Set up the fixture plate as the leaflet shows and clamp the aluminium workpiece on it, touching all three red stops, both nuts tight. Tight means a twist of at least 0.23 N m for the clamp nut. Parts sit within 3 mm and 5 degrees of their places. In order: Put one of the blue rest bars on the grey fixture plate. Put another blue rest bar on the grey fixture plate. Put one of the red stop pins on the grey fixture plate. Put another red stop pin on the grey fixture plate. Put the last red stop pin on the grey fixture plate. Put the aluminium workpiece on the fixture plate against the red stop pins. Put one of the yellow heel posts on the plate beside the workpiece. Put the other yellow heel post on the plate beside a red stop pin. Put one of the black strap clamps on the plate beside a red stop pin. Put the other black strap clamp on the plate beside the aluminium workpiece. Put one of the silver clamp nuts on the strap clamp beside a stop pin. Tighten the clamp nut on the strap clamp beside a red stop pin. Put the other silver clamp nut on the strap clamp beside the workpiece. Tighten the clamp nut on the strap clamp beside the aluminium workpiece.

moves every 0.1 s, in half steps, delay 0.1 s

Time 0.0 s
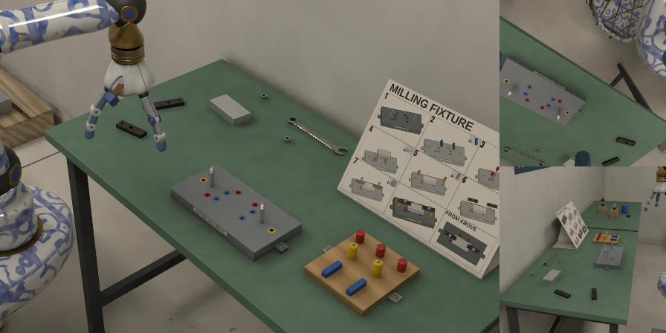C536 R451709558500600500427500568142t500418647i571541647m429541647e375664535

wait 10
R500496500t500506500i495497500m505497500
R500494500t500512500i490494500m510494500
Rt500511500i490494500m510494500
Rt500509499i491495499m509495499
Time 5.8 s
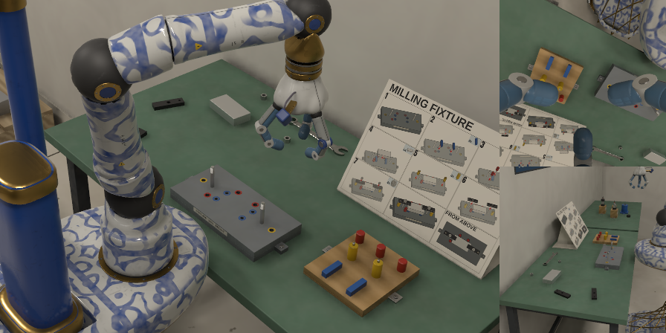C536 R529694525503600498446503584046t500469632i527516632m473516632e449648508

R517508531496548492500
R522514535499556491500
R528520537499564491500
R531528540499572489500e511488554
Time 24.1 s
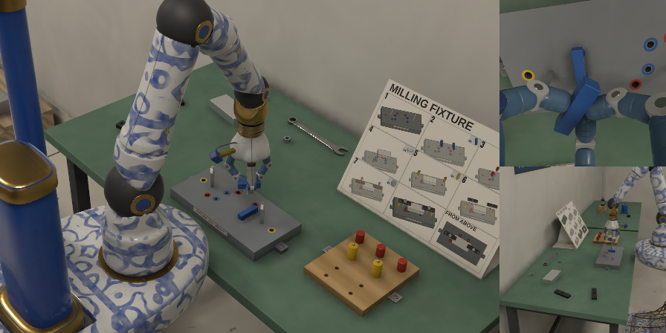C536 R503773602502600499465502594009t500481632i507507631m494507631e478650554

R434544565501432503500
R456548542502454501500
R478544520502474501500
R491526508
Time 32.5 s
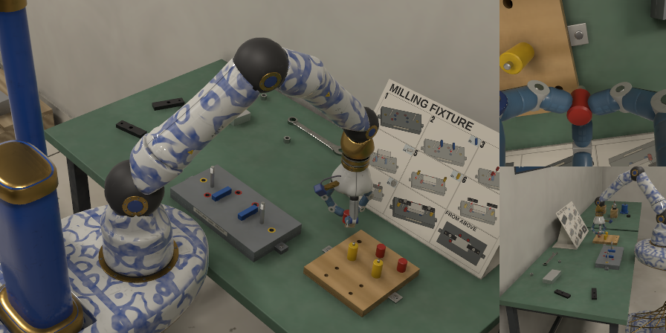C536 R559778582501600500505500600015t500481632i512507632m487507631e506663548

R391484550499568502500t500504497i492496495
R388490551499572502500m508496495
R387494553500572500500
R390500552502568501500t500504498
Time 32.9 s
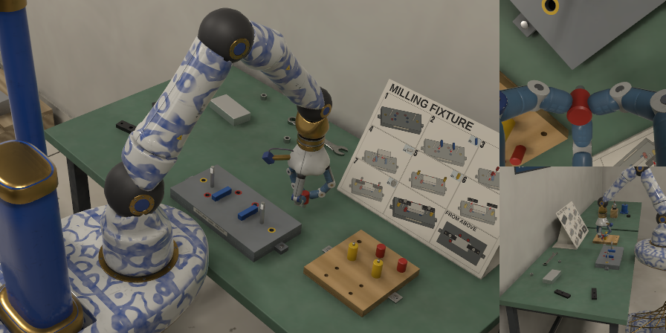C536 R533775594501600500560499580015t500481631i512506632m488506631e491655556

R398508548501560503500
R408516543499552502500
R432524532499536502500
R460530520501522503500
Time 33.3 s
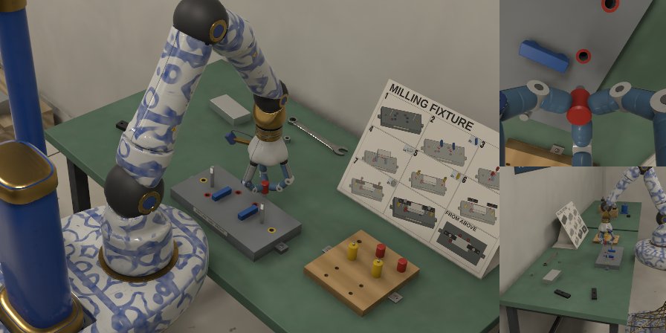C536 R516779602501600500582499557015t500481631i512506632m488506631e483654562

R483520507
R496506501500502500500
hold
hold
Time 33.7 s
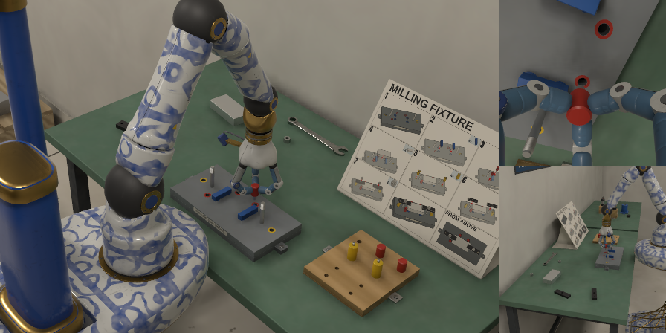C536 R514782603501600500584500554015t500481631i512506632m488506631e483654564

hold
R502504501
R502508501
R504510501501500503500
R502508501
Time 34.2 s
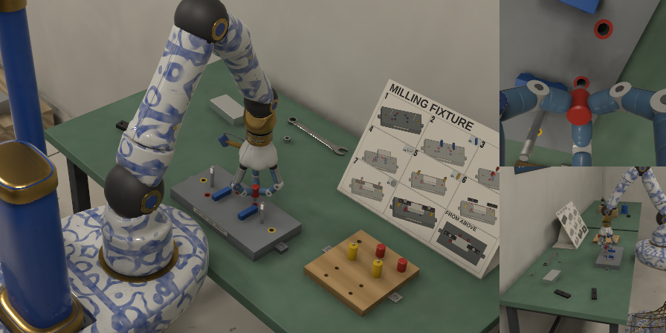C536 R515783603500600500584500554015t500481631i512506632m488507631e484655565

R502508501
R500510500
R500510500
R500510500
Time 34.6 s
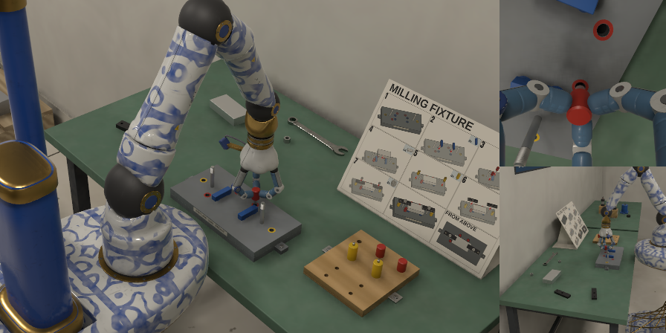C536 R515785603499600500584500554015t500481631i512506632m488506631e486656566

R500510500
R500510500
R500510500
R500508500
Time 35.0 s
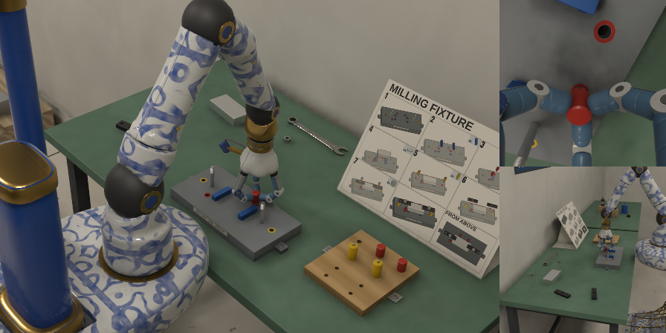C536 R515788603499600500584500554015t500481631i512506632m488506631e487658567

R500508500
R500510500
R500508500
R500504500
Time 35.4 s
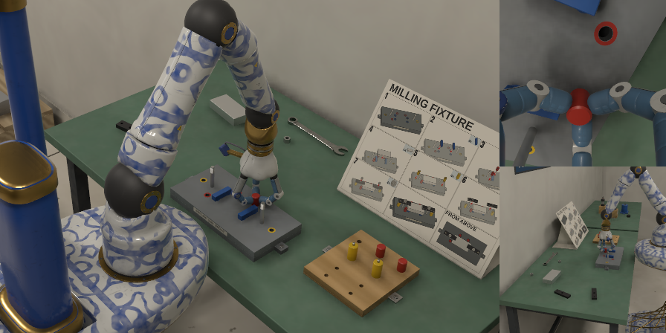C536 R515790603500600500584500554015t500481631i512506631m488506631e488659568

R501504498
R500500500
hold
hold
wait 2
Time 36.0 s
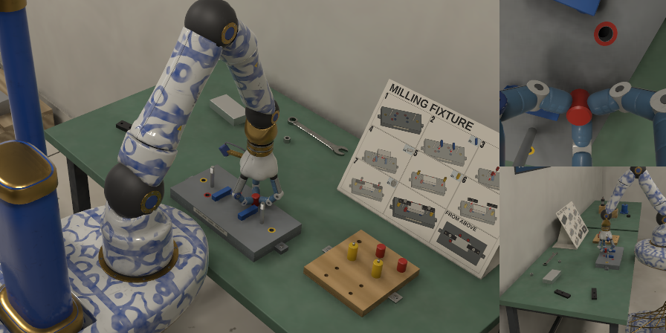C536 R515790603500600500584500554015t500481631i512506631m488506631e488659568

hold
Ri492497495
R501498498t500502499i496498498m504499498
R501496498t500499500i500499500m501500500
Ri501500500m499500500
Rt500498500i501501500m498501500
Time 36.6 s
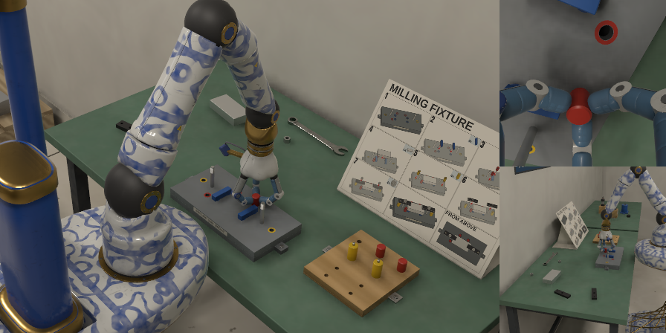C536 R515789603500600500584500554017t500480632i514506632m487507632e488658568

Rt500498499i502501499
Rt500497499i503502499m497502499
Rt500496500i506504500m495504500
Rt500498501i505504501m495504501
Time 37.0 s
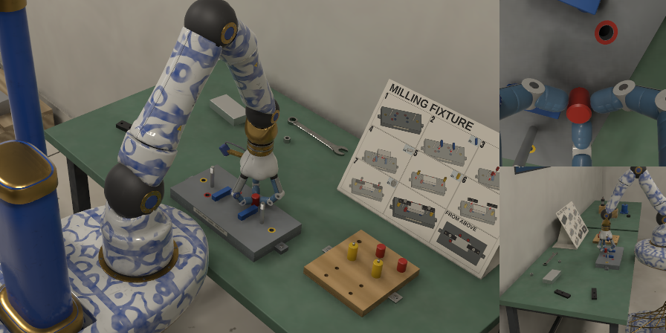C536 R515789603500600500584500554024t500477631i517509631m484509631e488658568

R500496500
R501472498t500495501i507504501m493504501
R508448494500502500500t500494501i507504501m493504501
R541444478500514500500m494503500
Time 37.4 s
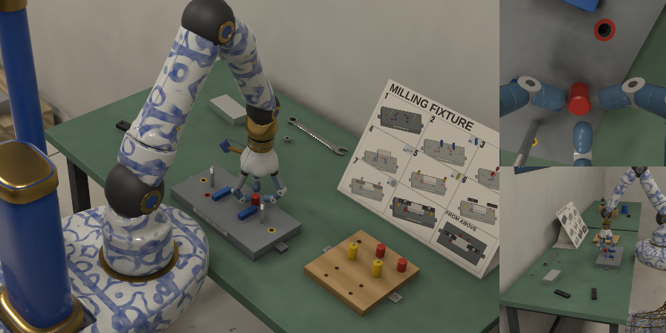C536 R515783603500600500585500553038t500472632i523513633m477513633e485656564

R577452460500524500500i503502500
R596466448500532500500
R602480441498538499500
R604492440498542499500
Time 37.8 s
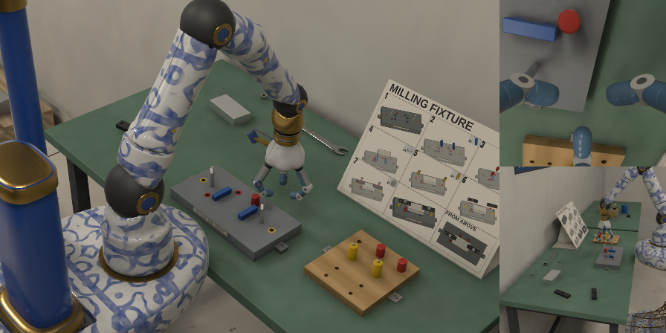C536 R537775591500600500596500529044t500470633i526515633m474515633e488655558

R604498442498542499500
R604498440500542500500
R604500440501542498500
R604502442499542497500
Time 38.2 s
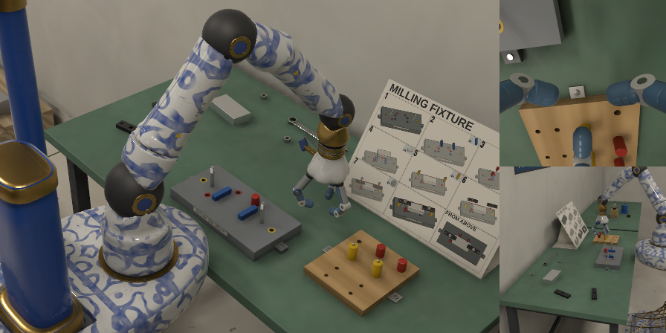C536 R560775578499600500600501497044t500470633i526515633m474515633e499660556

R603504444499538497500
R598510446501534498500
R586516451501528498500
R563526464499520497500
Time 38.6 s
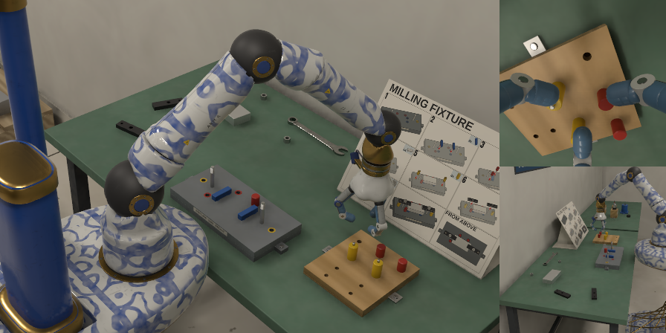C536 R578777568499600500597501476044t500470633i526515633m474515633e511670555

R539530479499512497500
R518520491501506498500
R505506497501502498500
hold
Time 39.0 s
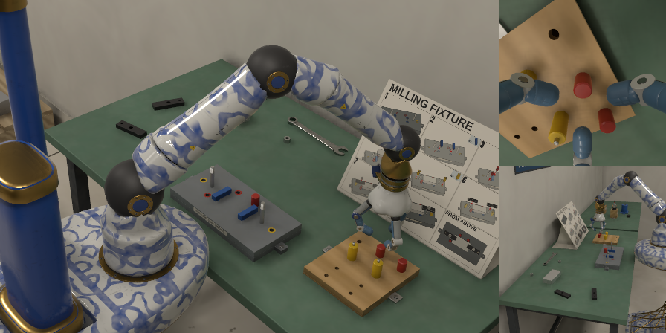C536 R583781564500600500595500470044t500470633i526515633m474515633e516674554

hold
R500510500t500503500i495497500m505497500
R499522497t500509500i490494500m510495500
R499530497t500510500i489494500m510494500
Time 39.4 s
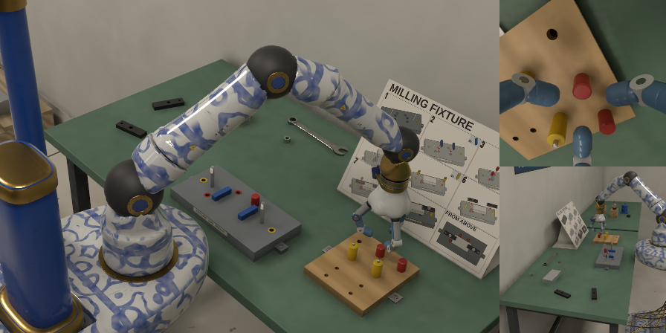C536 R583785564500600500595500470032t500475633i521512633m480512633e516675554

R501532498t500512500i490494500m510495500
R501532498i495497500m505497500
R501528498t500501500i496498500m504498500
R500518500t500497500i499499500m501499500
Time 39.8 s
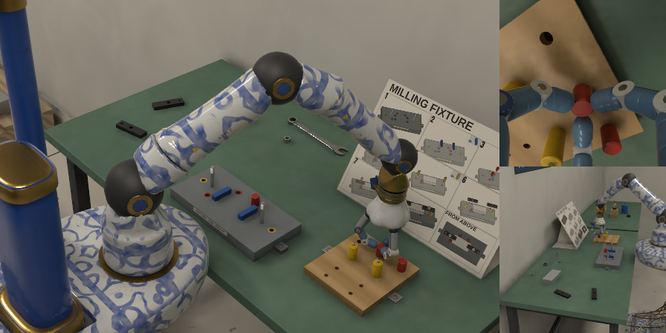C536 R583790564500600500595500470017t500483633i514508633m486508633e519678555

R498512499t500500498i495497497m504498497
R500506500t500504497i493496495m506497496
Ri492496495m507496496
Rt500505498i492496495m507496496
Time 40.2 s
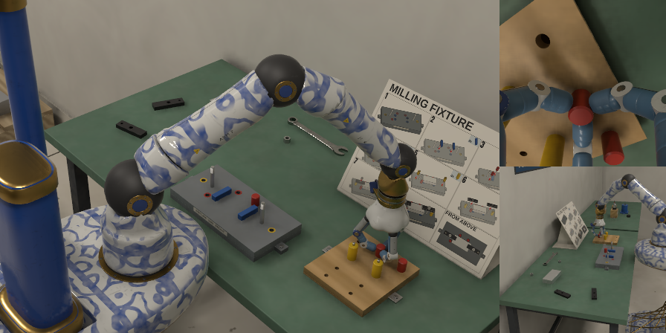C536 R583792564500600500595500470015t500482632i513507632m487507632e519679555

Rt500504498i493496496m506497497
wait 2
R497472501
R489444507500498500500
R458434524500486500500
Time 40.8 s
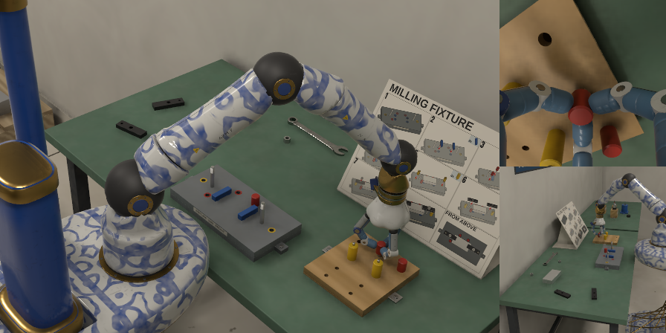C536 R581784565500600500596500472015t500482632i513507632m487507632e517676555

R428440546500476500500
R409456558500468500500
R399472563499462502500i492496495m507496495
R396484564499460502500t500505497i491495494m508495495
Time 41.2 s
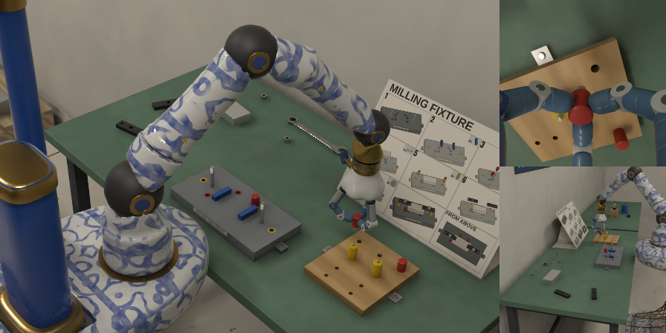C536 R561776578501600500600499496015t500482632i513507632m487507632e503663557

R396490566499458502500m509495494
R393494568499456502500
R396496566499454502500
R396498565499456502500
